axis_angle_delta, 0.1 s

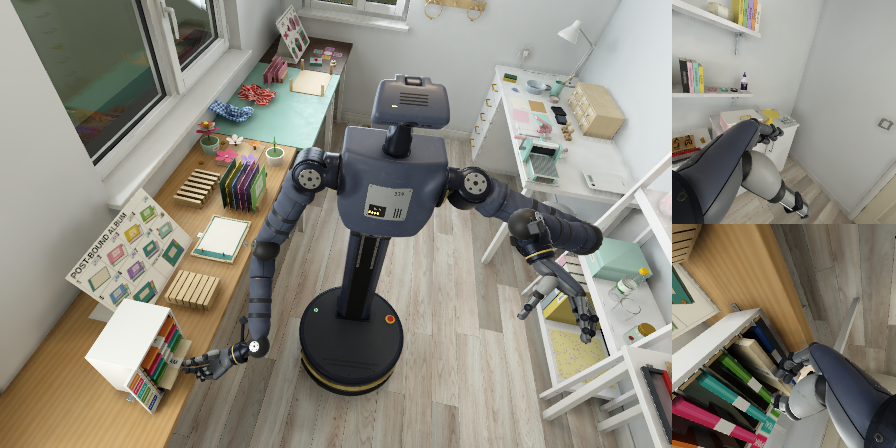R 479 -542 89, 41 -87 29, 2 -30 -95, 20, tips 15 29 125, 23 64 125, 6 64 125, -10 41 64, -22 40 59. L 493 330 596, 78 -23 -58, -41 -89 -20, 96, tips 15 12 123, 21 -106 124, 4 -106 125, -13 -107 122, -28 -104 102. Base. Camera 902 -132 1263, -68 -1 -74, -9 99 8

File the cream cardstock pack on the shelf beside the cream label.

right position: -0.1 -1.9 0.1; rotation: -0.89 -0.46 -0.02 0.1; gripper: 2.0; thumb: 0.1 0.1 0.0; index: 0.0 0.0 0.0; middle: 0.0 0.0 0.0; ring: 0.0 0.0 0.1; little: 0.0 0.0 0.0
left position: 0.0 0.0 0.0
base: 0.0 0.0 0.0
